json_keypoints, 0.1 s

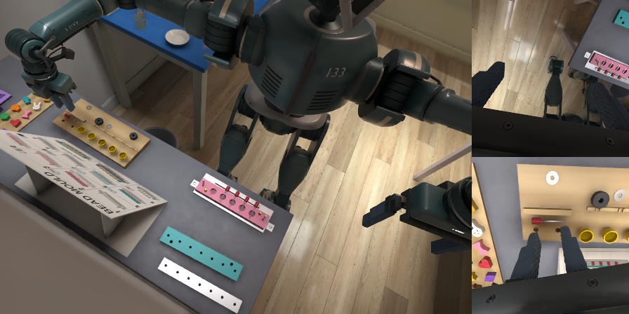R 288 -619 90, 0 0 -100, -9 100 0, 26. L 416 242 359, 0 1 -100, 0 -100 -1, 110. Base. Camera 635 -37 773, -50 -6 -86, -34 93 13
{"right": {"points": [287.3, -619.4, 209.9, 289.7, -642.1, 89.9, 285.4, -596.1, 90.0]}, "left": {"points": [415.8, 241.0, 478.8, 415.9, 176.7, 358.4, 415.8, 306.7, 359.1]}, "base": [0.0, 0.0, 0.000]}

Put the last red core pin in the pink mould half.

{"right": {"points": [285.7, -639.6, 198.9, 284.3, -662.3, 78.9, 287.7, -616.2, 79.0]}, "left": {"points": [415.9, 240.9, 479.0, 416.0, 176.6, 358.7, 416.0, 306.6, 359.4]}}
